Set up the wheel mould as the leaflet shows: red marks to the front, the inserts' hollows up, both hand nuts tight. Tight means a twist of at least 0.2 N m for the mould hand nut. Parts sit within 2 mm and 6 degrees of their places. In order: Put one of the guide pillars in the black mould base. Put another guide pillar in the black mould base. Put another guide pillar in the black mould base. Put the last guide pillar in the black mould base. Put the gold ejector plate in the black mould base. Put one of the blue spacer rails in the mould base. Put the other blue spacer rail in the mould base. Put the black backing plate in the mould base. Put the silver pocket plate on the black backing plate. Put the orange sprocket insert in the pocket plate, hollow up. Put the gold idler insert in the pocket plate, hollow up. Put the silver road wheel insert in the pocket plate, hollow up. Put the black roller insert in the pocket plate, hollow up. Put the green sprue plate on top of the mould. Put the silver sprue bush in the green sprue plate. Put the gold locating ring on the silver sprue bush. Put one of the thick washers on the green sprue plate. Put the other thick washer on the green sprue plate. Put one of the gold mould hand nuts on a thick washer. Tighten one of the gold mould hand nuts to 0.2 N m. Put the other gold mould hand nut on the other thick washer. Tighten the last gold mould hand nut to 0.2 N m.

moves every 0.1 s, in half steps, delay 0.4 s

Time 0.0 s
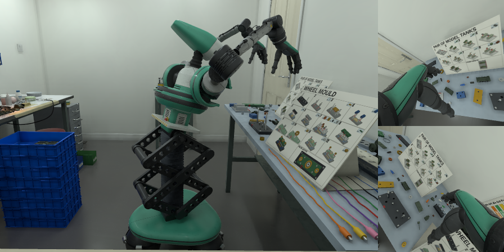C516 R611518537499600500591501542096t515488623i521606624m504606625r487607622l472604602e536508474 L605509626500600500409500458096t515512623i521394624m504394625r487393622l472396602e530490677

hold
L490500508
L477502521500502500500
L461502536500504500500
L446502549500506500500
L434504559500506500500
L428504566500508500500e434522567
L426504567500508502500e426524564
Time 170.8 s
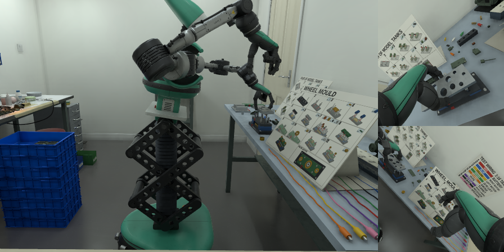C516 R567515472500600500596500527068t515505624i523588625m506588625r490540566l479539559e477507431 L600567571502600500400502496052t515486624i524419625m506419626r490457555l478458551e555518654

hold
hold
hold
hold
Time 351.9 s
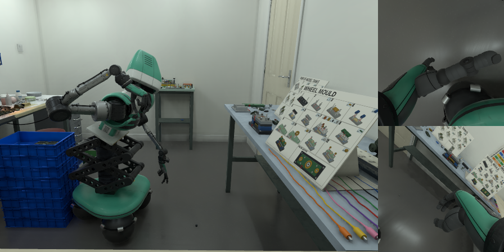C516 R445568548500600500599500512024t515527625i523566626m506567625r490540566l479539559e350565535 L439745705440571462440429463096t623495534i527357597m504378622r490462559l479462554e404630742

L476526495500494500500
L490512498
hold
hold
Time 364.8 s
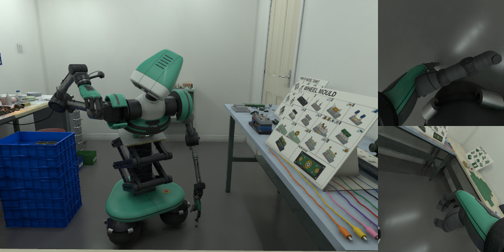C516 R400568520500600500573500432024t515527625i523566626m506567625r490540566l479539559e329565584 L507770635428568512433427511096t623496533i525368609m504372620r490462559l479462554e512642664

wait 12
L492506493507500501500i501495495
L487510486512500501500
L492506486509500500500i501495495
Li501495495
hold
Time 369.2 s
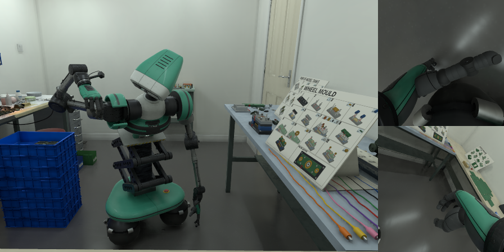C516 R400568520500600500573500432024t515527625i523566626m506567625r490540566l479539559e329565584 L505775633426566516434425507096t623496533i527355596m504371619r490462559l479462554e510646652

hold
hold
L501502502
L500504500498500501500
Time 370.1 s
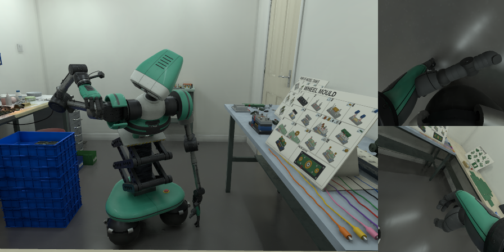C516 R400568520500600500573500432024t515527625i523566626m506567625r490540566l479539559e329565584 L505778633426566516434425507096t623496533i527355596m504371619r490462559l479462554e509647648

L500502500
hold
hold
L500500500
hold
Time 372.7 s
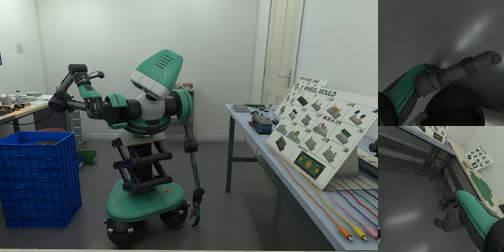C516 R400568520500600500573500432024t515527625i523566626m506567625r490540566l479539559e329565584 L505778633427566516434425507096t623496533i523377616m504371619r490462559l479462554e509647646

Li500496497m500493496
L500498500i500499499m501492496
L500496500
L500494500i500498498m502491495
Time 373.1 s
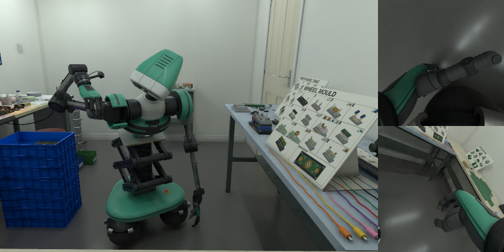C516 R400568520500600500573500432024t515527625i523566626m506567625r490540566l479539559e329565584 L506778632427567516434426507096t623496533i524374614m504371620r490462559l479462554e509647646

L502492499
L500490500i500496497m501496496
L500488500m499503501
L501486502m499506503
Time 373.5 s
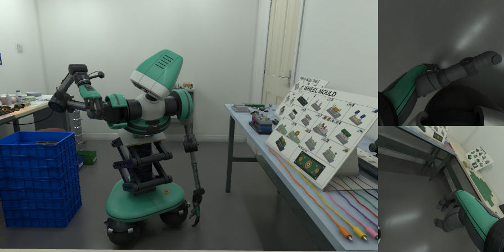C516 R400568520500600500573500432024t515527625i523566626m506567625r490540566l479539559e329565584 L505778633427566516434425507096t623496533i524376615m504367618r490462559l479462554e509647648

Lm499506504
hold
hold
hold
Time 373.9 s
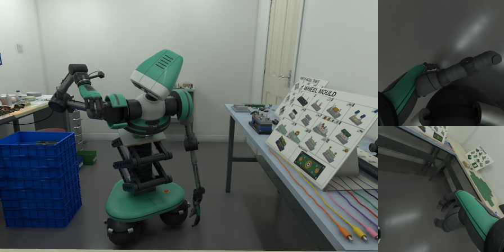C516 R400568520500600500573500432024t515527625i523566626m506567625r490540566l479539559e329565584 L506775632427566516434425507096t623496533i523374614m505366616r490462559l479462554e510646653

hold
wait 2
L500484500i500498499e512490523
L500470500e520482544
L501460502i500499500
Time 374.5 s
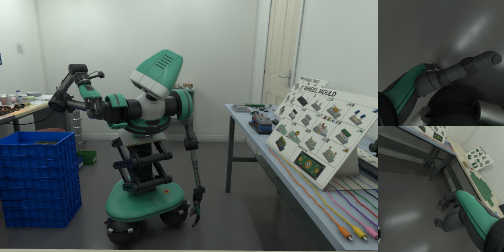C516 R400568520500600500573500432024t515527625i523566626m506567625r490540566l479539559e329565584 L505775633426566516434425507096t623496533i523374614m504370619r490462559l479462554e510646653

L500456500
L502454499
L500458500
L500472500
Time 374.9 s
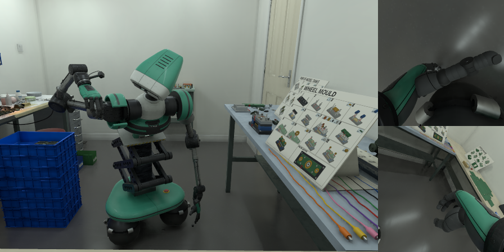C516 R400568520500600500573500432024t515527625i523566626m506567625r490540566l479539559e329565584 L505770633427566516434425507096t623496533i523373613m504370619r490462559l479462554e513643661

hold
hold
hold
hold
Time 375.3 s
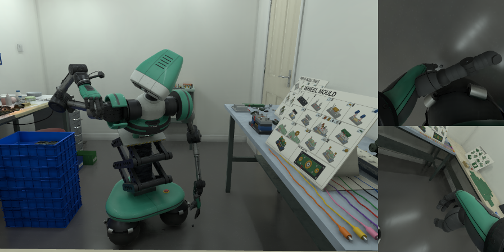C516 R400568520500600500573500432024t515527625i523566626m506567625r490540566l479539559e329565584 L505761633426566516434425507096t623496533i523375614m504370619r490462559l479462554e515638669

Li501495496
Li502495496
Li502495496
Li502495496
Li501494496
Li501495496
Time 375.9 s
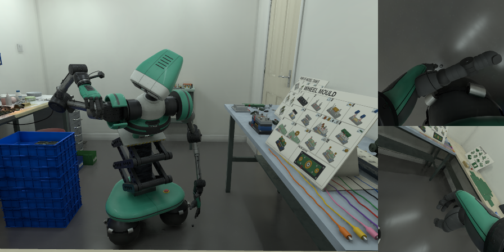C516 R400568520500600500573500432024t515527625i523566626m506567625r490540566l479539559e329565584 L505761632426566516435425507096t623496533i524373613m504370619r490462559l479462554e515638669

Li500495495
Li500495495
Li500494494
Li501492492
Li501493492
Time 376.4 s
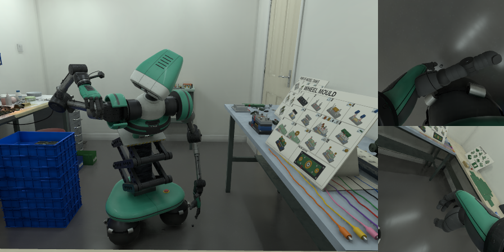C516 R400568520500600500573500432024t515527625i523566626m506567625r490540566l479539559e329565584 L505761632426566516435425507096t623496533i526368609m504370619r490462559l479462554e515638669

hold
Li499507507m500491495
Li498504505m500486490
Li498504505m500486490
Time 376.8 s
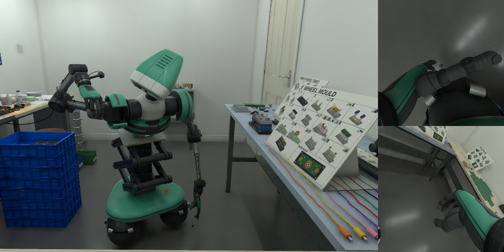C516 R400568520500600500573500432024t515527625i523566626m506567625r490540566l479539559e329565584 L505761632426566516435425507096t623496533i526360601m504370619r490462559l479462554e515638669

Li498505505m500490492
Li499506506m500494495
Li499507507m500495496
Li499508507m500496497
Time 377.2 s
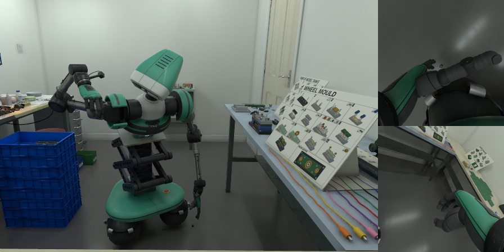C516 R400568520500600500573500432024t515527625i523566626m506567625r490540566l479539559e329565584 L505761632426566516435425507096t623496533i525362603m504359612r490462559l479462554e515638669

Li499510507m500497497
Li499510507m500497498
Lm500498498
hold
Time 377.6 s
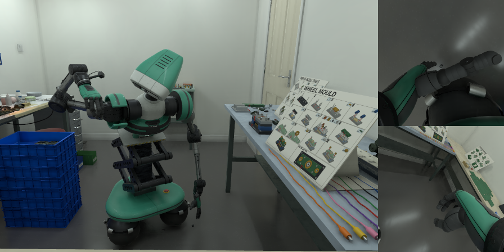C516 R400568520500600500573500432024t515527625i523566626m506567625r490540566l479539559e329565584 L505761632426566516435425507096t623496533i524369610m504350605r490462559l479462554e515638669

hold
B498497499
B491489499
B483479500
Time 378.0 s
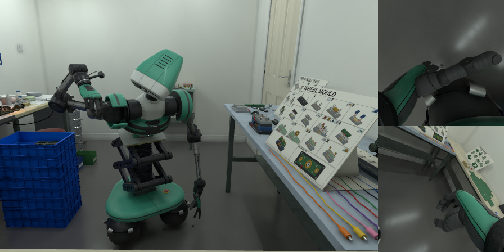C516 R400568520500600500573500432024t515527625i523566626m506567625r490540566l479539559e329565584 L505761632426566516435425507096t623496533i523380618m504347602r490462559l479462554e515638669

L498496501 B477472500
B474469500
B476472500
B483479500
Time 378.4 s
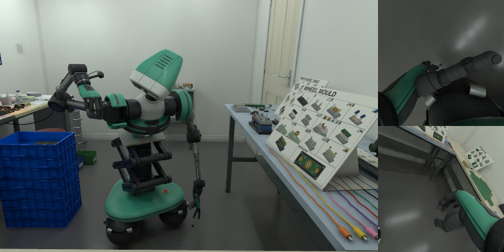C516 R397568521500600500573500432024t515527625i523566626m506567625r490540566l479539559e323565585 L502762633426565516435424507096t623496533i523380618m504347602r490462559l479462554e509638670

B492489500
hold
hold
hold
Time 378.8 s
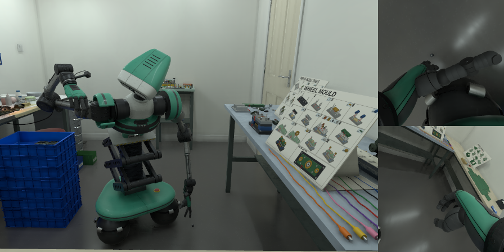C516 R379568523501600500573500432024t515527625i523566626m506567625r490540566l479539559e308565587 L485761635426566516434425508096t623496533i523380618m504347602r490462559l479462554e494638672

hold
hold
hold
L502504499500500496500
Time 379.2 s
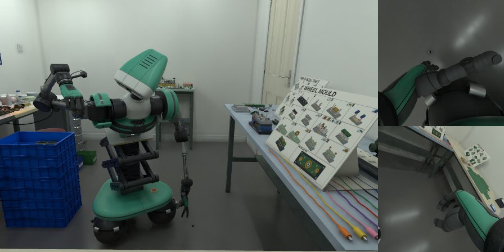C516 R378568523500600500573500432024t515527625i523566626m506567625r490540566l479539559e307565587 L484761635426566516435425507096t623496533i523380618m504347602r490462559l479462554e493638672

L504510498498500490500
L504516500498502486500
L507522501498502481500
L508524499496502477500
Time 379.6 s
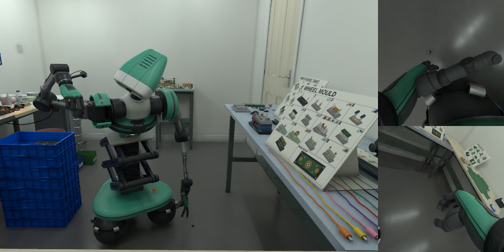C516 R378568523500600500573500432024t515527625i523566626m506567625r490540566l479539559e307565587 L484761635426566516434425507096t623496533i523380618m504347602r490462559l479462554e493638672

L509524500496500477500
L506524499496500477500
L504524500497502479500
L504522500498502481500
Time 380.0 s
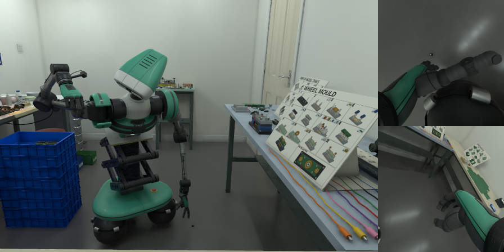C516 R378568523500600500573500432024t515527625i523566626m506567625r490540566l479539559e307565587 L485766635435574516426433509096t623496533i523380618m504347602r490462559l479462554e489640671

L504518500497502484500
L504512498497502488500
L502508499499500492500
hold
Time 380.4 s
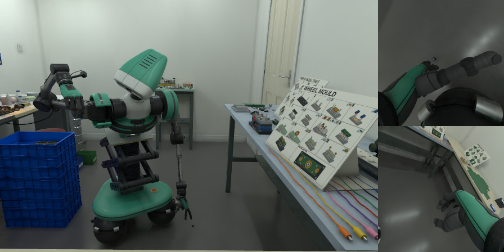C516 R378568523500600500573500432024t515527625i523566626m506567625r490540566l479539559e307565587 L488771635447584515417446511096t623496533i523380618m504347602r490462559l479462554e483642668

L500502500499500498500
L500500500
hold
hold
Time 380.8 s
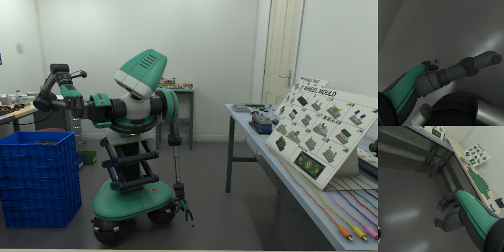C516 R378568523500600500573500432024t515527625i523566626m506567625r490540566l479539559e307565587 L489774635454588514413452511096t623496533i523380618m504347602r490462559l479462554e480644666

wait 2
L510506498
L521512497
L524518496
L521522497
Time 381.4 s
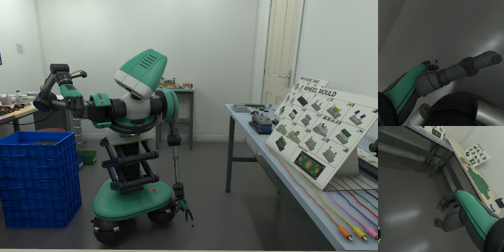C516 R378568523500600500573500432024t515527625i523566626m506567625r490540566l479539559e307565587 L489774635454588514413453512096t623496533i523380618m504347602r490462559l479462554e480644666

L513522499
L504522500
L500522500
L497520499
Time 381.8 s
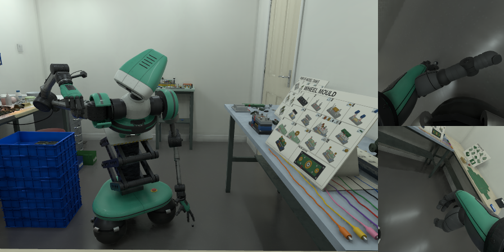C516 R378568523500600500573500432024t515527625i523566626m506567625r490540566l479539559e307565587 L493777634454588514413453512096t623496533i523380618m504347602r490462559l479462554e482646660

L500514500
L500508500
L500504500
hold
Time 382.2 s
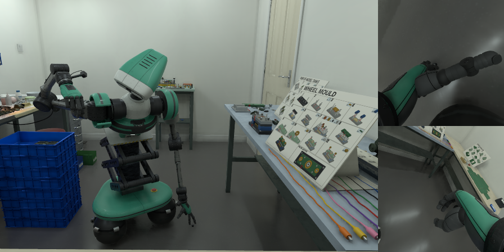C516 R378568523500600500573500432024t515527625i523566626m506567625r490540566l479539559e307565587 L494782634454588514413453512096t623496533i523380618m504347602r490462559l479462554e482648650

hold
hold
hold
hold
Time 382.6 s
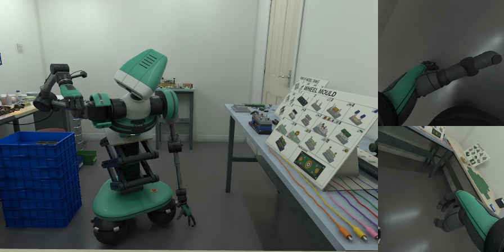C516 R378568523500600500573500432024t515527625i523566626m506567625r490540566l479539559e307565587 L494784634454588514413453512096t623496533i523380618m504347602r490462559l479462554e482648646

hold
L500500500
L500502500
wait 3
L500502500
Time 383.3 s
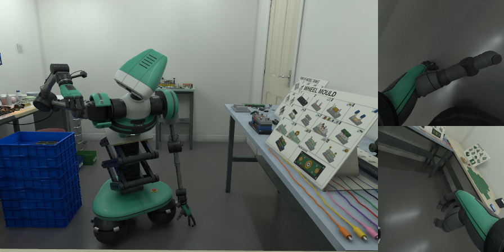C516 R378568523500600500573500432024t515527625i523566626m506567625r490540566l479539559e307565587 L494784634455588514413453512096t623496533i523380618m504347602r490462559l479462554e482648645

hold
hold
hold
Li501494496
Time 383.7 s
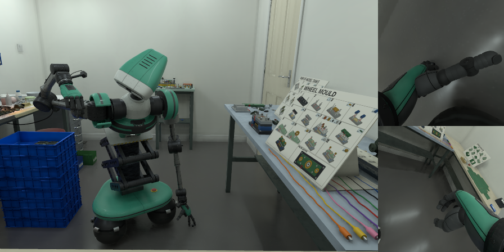C516 R378568523500600500573500432024t515527625i523566626m506567625r490540566l479539559e307565587 L494785634455588514413453512096t623496533i523380618m504347602r490462559l479462554e482649644

hold
Li501494496
L500500500i501494496
Li501494496
Li501494496
hold
Li500498498
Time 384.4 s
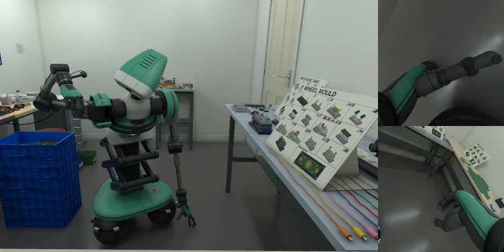C516 R378568523500600500573500432024t515527625i523566626m506567625r490540566l479539559e307565587 L494785634455588514413453512096t623496533i524376615m504347602r490462559l479462554e482649643

hold
Li500498498
Li500496497
hold
Li501495496
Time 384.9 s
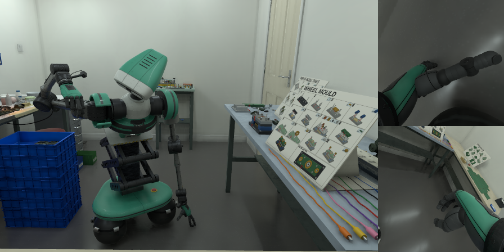C516 R378568523500600500573500432024t515527625i523566626m506567625r490540566l479539559e307565587 L494785634455588514413453512096t623496533i524372612m504347602r490462559l479462554e482649643

hold
hold
Li500498498
hold
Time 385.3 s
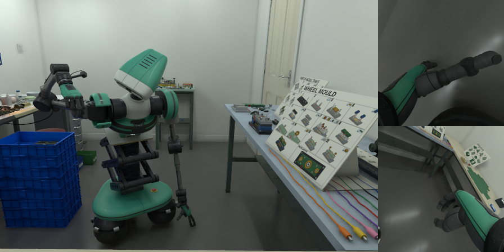C516 R378568523500600500573500432024t515527625i523566626m506567625r490540566l479539559e307565587 L494785634455588514413453512096t623496533i524369610m504347602r490462559l479462554e482649643

hold
Li500497497
hold
hold
hold
Li501495495
hold
hold
Li500495495
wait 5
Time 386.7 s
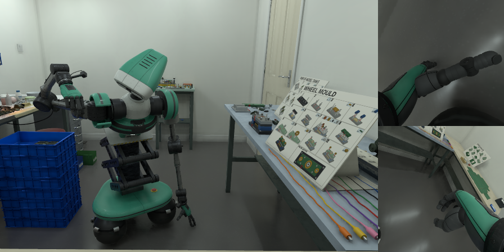C516 R378568523500600500573500432024t515527625i523566626m506567625r490540566l479539559e307565587 L494785634455588514413453512096t623496533i525367608m504347602r490462559l479462554e482649643

Li501495495
hold
Li501495495
hold
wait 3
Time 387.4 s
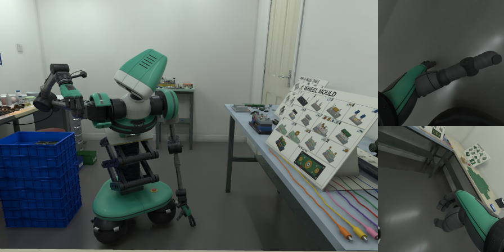C516 R378568523500600500573500432024t515527625i523566626m506567625r490540566l479539559e307565587 L494785634455588514413453512096t623496533i525364605m504347602r490462559l479462554e482649643

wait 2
L500494500
L500488500
L501484502
L500480500
L502476499
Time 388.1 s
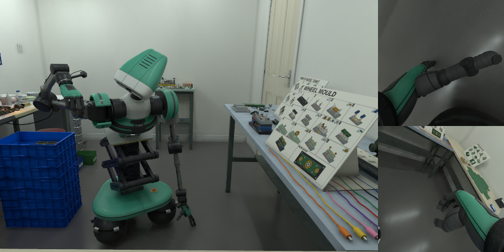C516 R378568523500600500573500432024t515527625i523566626m506567625r490540566l479539559e307565587 L494785634455588514413453512096t623496533i526363604m504347602r490462559l479462554e482649645

L498476501
L485478505
L470478507
L476486506
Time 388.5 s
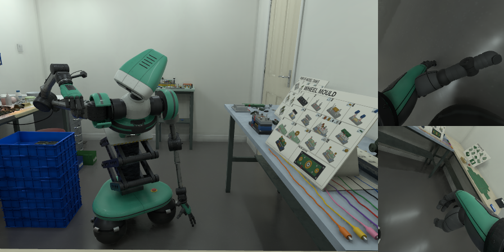C516 R378568523500600500573500432024t515527625i523566626m506567625r490540566l479539559e307565587 L494780634455588514412453512096t623496533i526362604m504347602r490462559l479462554e482647656

hold
hold
hold
Li499504504
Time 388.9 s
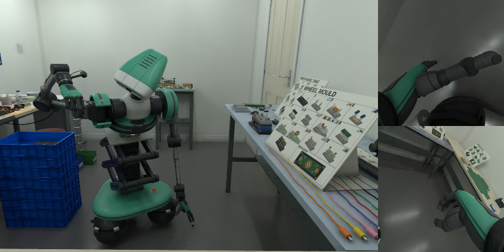C516 R378568523500600500573500432024t515527625i523566626m506567625r490540566l479539559e307565587 L489776635455588514412453512096t623496533i526362604m504347602r490462559l479462554e479644664

Li498512510
hold
hold
hold
hold
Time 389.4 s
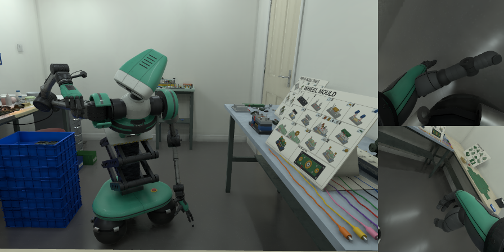C516 R378568523500600500573500432024t515527625i523566626m506567625r490540566l479539559e307565587 L489776635455588514413453512096t623496533i525367608m504347602r490462559l479462554e479645664

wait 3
L513510501499498498500
L525520502
L521522502
L507522501
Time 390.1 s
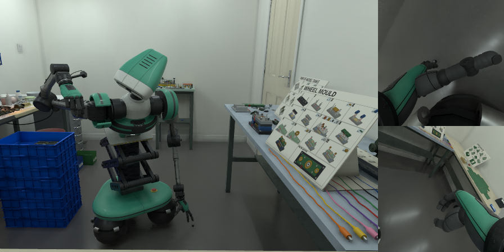C516 R378568523500600500573500432024t515527625i523566626m506567625r490540566l479539559e307565587 L489776635455588514413453512096t623496533i524374614m504347602r490462559l479462554e479645664

L500520500
L499518498
L500514500
L500510500
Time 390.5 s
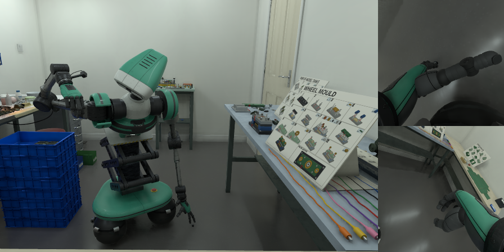C516 R378568523500600500573500432024t515527625i523566626m506567625r490540566l479539559e307565587 L493781636455588513412453511096t623496533i524374614m504347602r490462559l479462554e481647656

L497506499
L496502495
hold
hold
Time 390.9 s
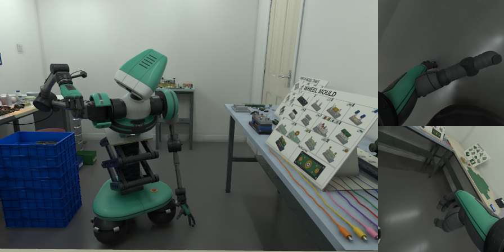C516 R378568523500600500573500432024t515527625i523566626m506567625r490540566l479539559e307565587 L493784636455588513412454511096t623496533i524374614m504347602r490462559l479462554e481648648

L500500500
hold
hold
hold
hold
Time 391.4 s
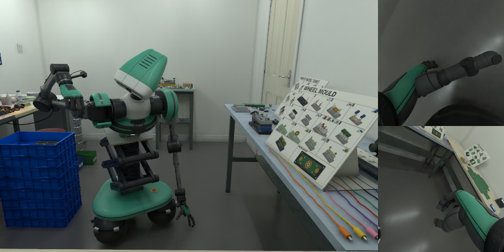C516 R378568523500600500573500432024t515527625i523566626m506567625r490540566l479539559e307565587 L492785635455588513412454511096t623496533i524374614m504347602r490462559l479462554e481649646

L500502500
hold
hold
hold
hold
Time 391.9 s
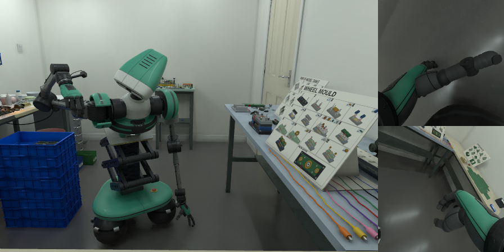C516 R378568523500600500573500432024t515527625i523566626m506567625r490540566l479539559e307565587 L492785635455588513412454511096t623496533i524374614m504347602r490462559l479462554e481649645

hold
Li501493495
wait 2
Li500498498
hold
Li500498498
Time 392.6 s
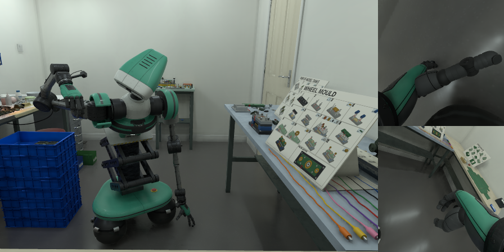C516 R378568523500600500573500432024t515527625i523566626m506567625r490540566l479539559e307565587 L492785635455588513412454511096t623496533i524370611m504347602r490462559l479462554e481649644

hold
hold
hold
Li501495495
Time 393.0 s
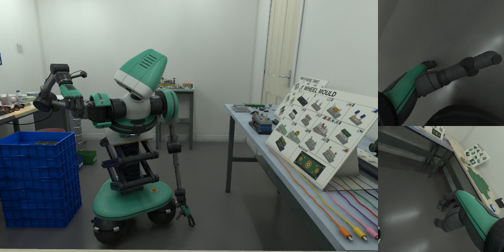C516 R378568523500600500573500432024t515527625i523566626m506567625r490540566l479539559e307565587 L492785635455588513412454511096t623496533i524369610m504347602r490462559l479462554e481649644

hold
Li501495495
Li500495495
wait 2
Li501495495
hold
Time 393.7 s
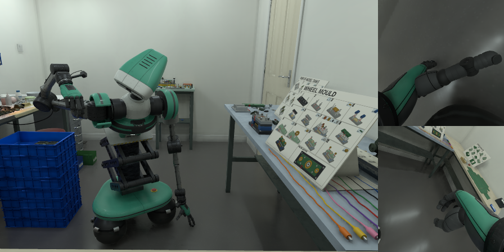C516 R378568523500600500573500432024t515527625i523566626m506567625r490540566l479539559e307565587 L492785635455588513412454511096t623496533i525367608m504347602r490462559l479462554e481649644

hold
hold
Li500499499
hold
